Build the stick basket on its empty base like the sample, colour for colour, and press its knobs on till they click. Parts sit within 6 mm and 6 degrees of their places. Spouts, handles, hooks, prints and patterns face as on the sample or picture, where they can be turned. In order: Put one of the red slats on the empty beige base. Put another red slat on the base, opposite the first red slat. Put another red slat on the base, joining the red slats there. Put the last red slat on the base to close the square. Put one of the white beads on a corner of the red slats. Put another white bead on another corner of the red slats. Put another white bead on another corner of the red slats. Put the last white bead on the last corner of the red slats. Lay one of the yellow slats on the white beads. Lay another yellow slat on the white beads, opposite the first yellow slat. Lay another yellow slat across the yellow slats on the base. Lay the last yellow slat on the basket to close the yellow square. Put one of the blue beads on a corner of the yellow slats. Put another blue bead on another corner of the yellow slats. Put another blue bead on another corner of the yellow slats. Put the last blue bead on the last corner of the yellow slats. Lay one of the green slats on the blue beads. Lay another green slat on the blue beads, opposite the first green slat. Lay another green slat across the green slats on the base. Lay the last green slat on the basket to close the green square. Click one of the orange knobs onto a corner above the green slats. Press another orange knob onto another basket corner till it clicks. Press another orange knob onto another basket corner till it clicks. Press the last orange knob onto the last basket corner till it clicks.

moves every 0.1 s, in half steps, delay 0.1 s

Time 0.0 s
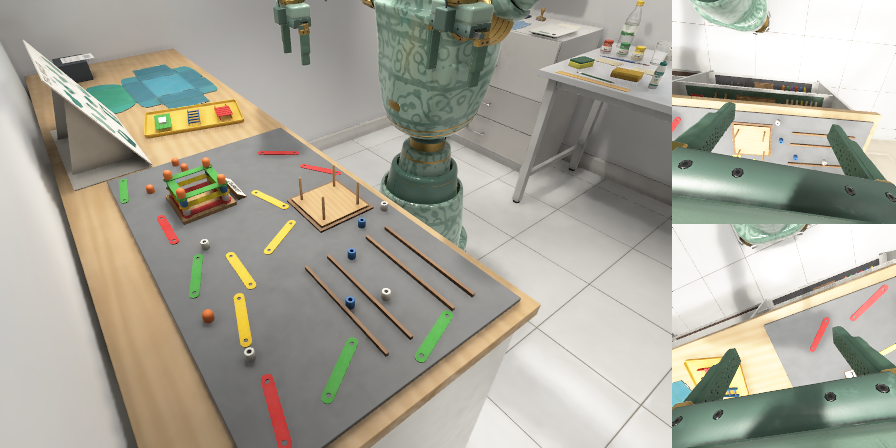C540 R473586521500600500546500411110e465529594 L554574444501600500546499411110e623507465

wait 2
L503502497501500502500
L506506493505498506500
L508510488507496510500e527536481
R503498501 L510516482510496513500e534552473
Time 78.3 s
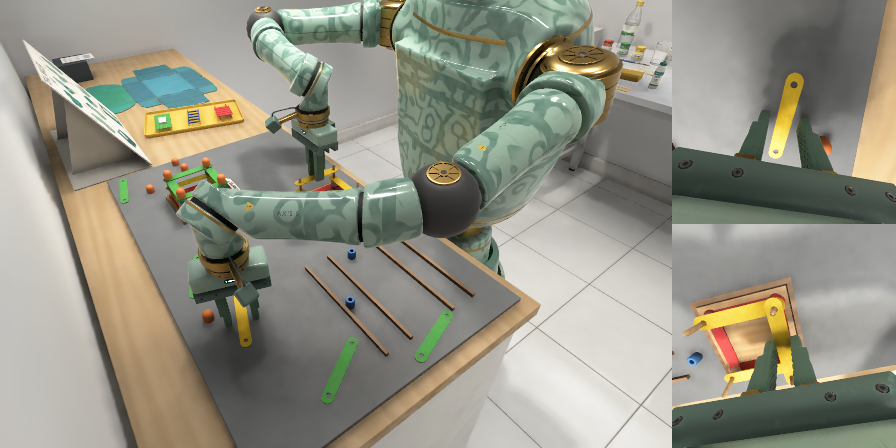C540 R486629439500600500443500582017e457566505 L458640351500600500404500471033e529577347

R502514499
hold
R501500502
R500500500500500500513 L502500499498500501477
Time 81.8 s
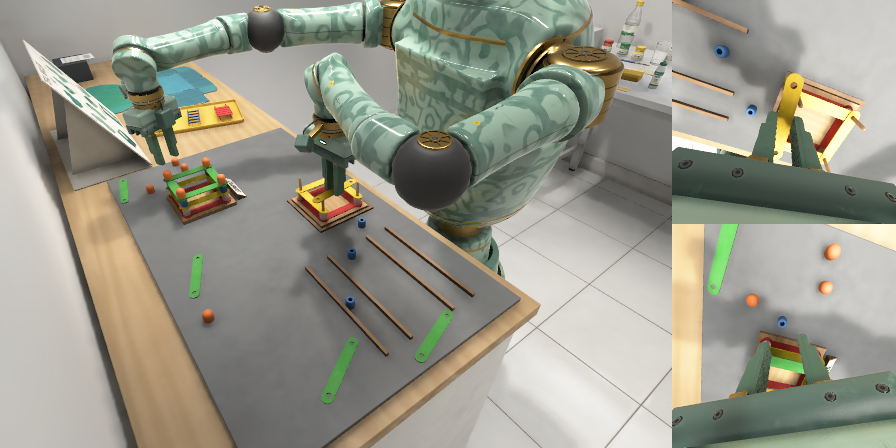C540 R400623450501600499548500588033e458564493 L498620417500600499437501578017e525568351

R499536498501516502500 L515498524500518500500
hold
hold
hold
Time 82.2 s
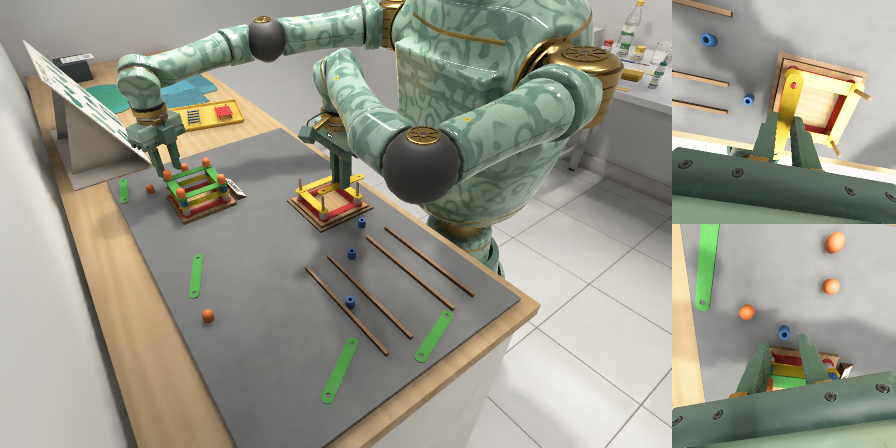C540 R400627449500600500554500584033e459566492 L500620420500600499443501582017e523568353

L498508501
L497516503501498502500
L497522503
L500526500
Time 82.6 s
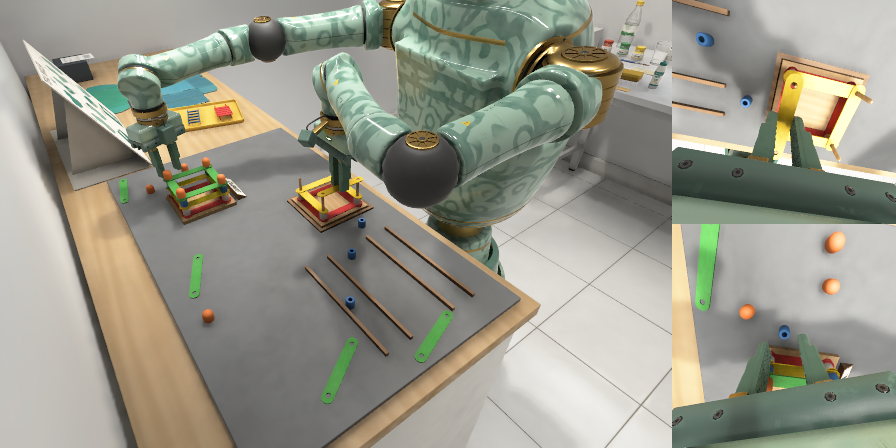C540 R400627449500600500554500584033e459566492 L499623421500600500443500582017e524571353

L500538500
L500548500
L500536500
L500516500500500500513
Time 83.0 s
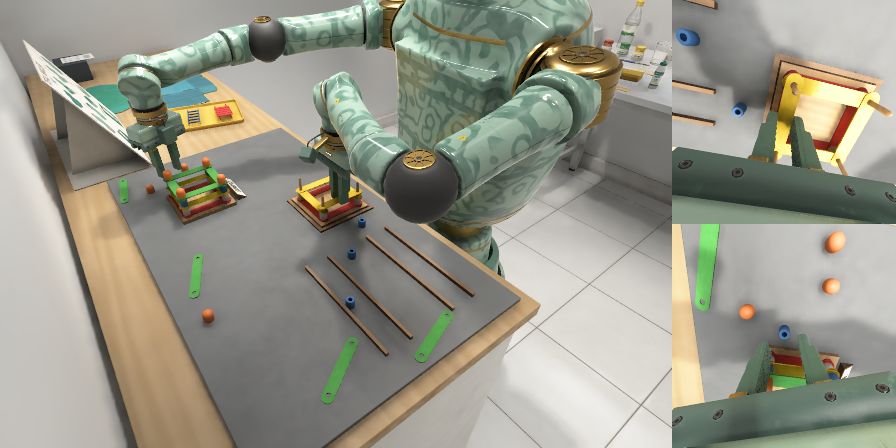C540 R400627449500600500554500584033e459566492 L499631421500600500443500582017e525578353

hold
hold
hold
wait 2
L502470499
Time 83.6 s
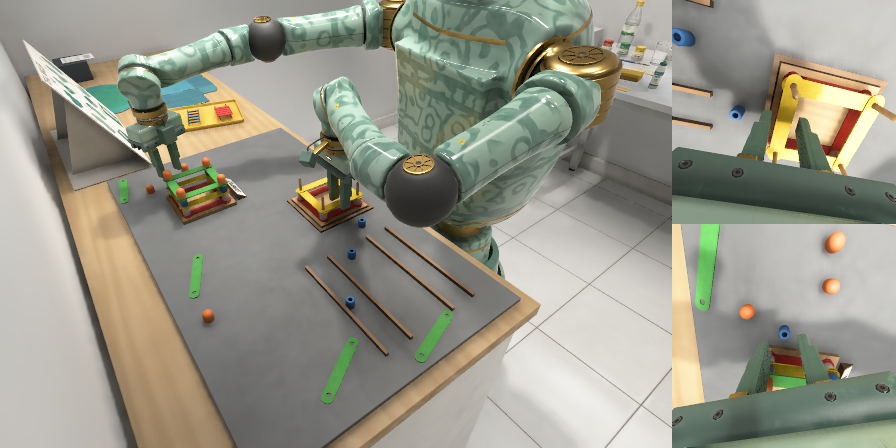C540 R400627449500600500554500584033e459566492 L499632421500600500443500582030e525578353

L504444494
L508440464500490500500
L511454429500482500503e541468442
L514474406500476500500
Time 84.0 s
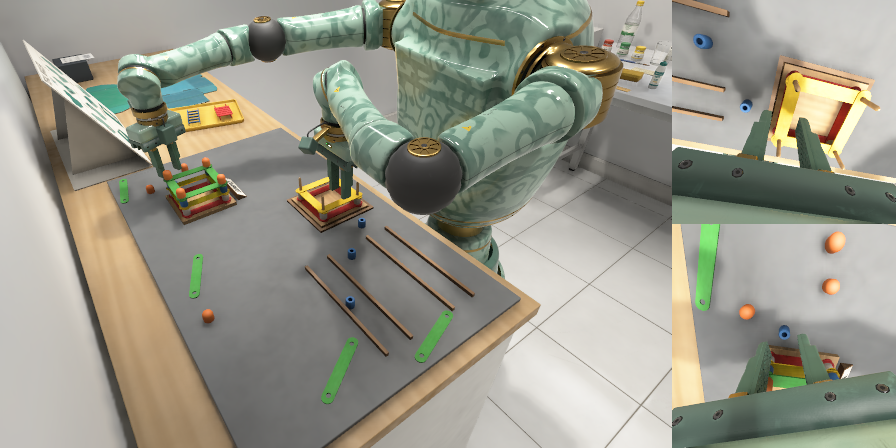C540 R400627450500600500554500584033e459566492 L500622416499600500439500579030e528569346

L514496397500472500500
L513512399499470498500
L512524406499472498500
L509536432500474500500
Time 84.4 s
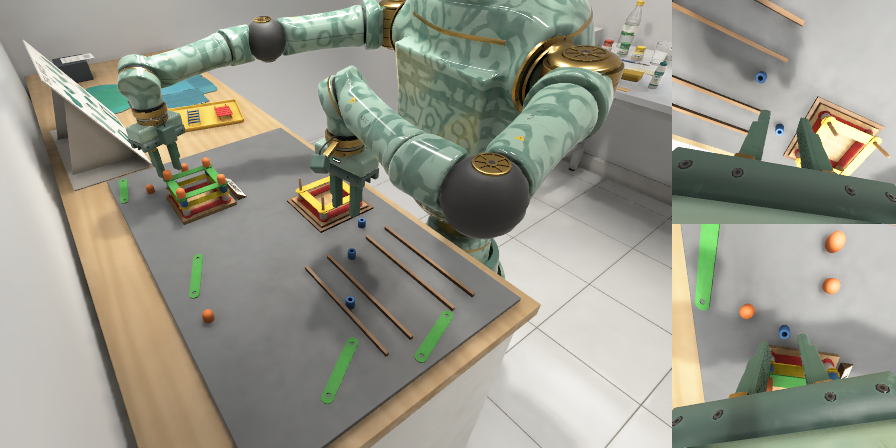C540 R400627449500600500554500584033e459566492 L502622395500600500424500565033e543570333

L505540458500476500500
L502526481500484500500
L502510495
L503500501498500501500
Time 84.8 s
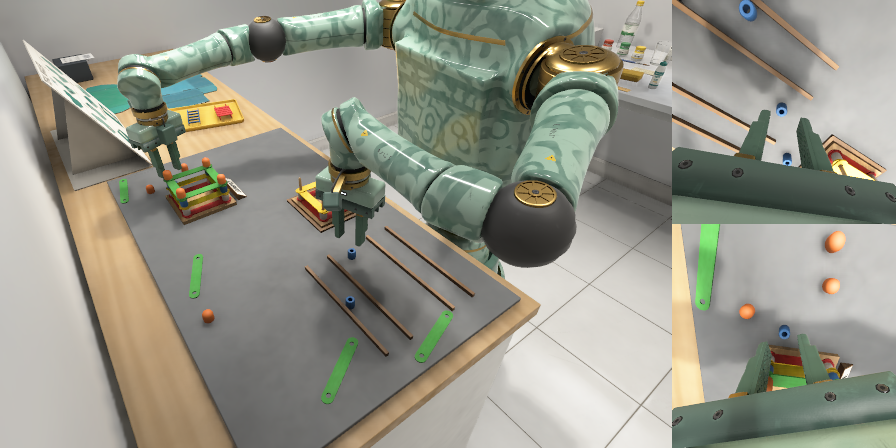C540 R400627449500600500554500584033e459566492 L503628387500600501416499554033e549573330

hold
hold
R499518503 L503518501
R499538503 L505538502499500498500
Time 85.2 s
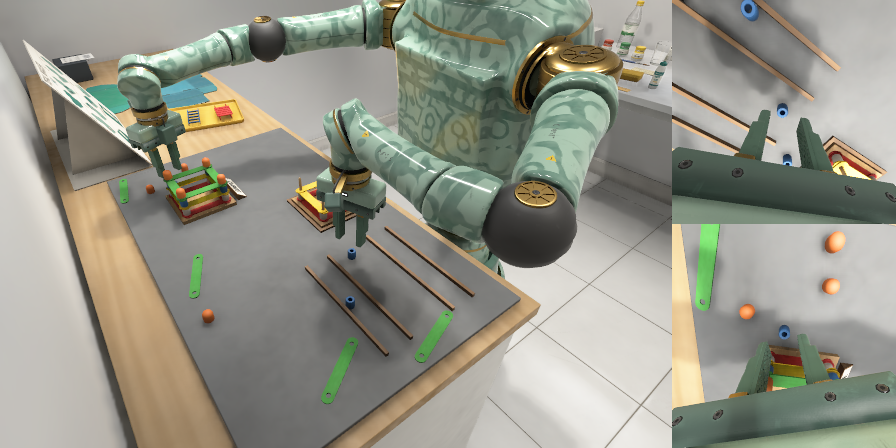C540 R400627449500600500554500584033e459567491 L503628387499600500416500554033e549574330

R499544503 L503546501
R499538503 L501538502
R501526502 L503526501
R502516499 L503516501
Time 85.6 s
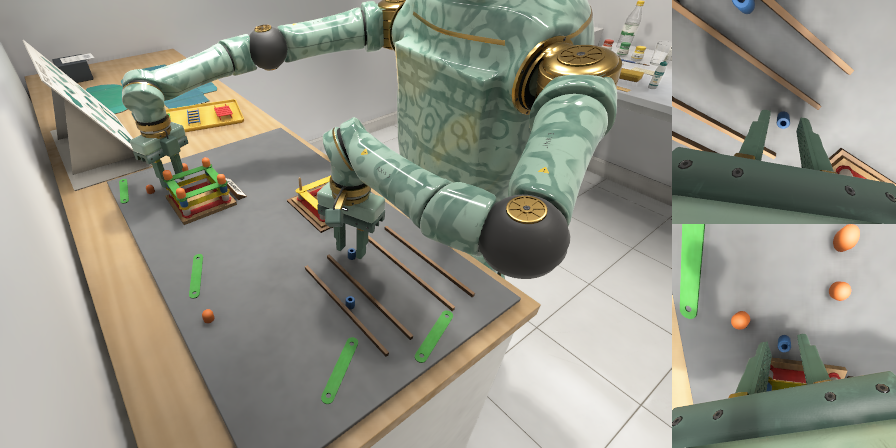C540 R399636450500600500554500584033e460571490 L504637387501600500416501554033e549580331

R500506500
L500502500
hold
R501498502500500500476 L502498499500500500476
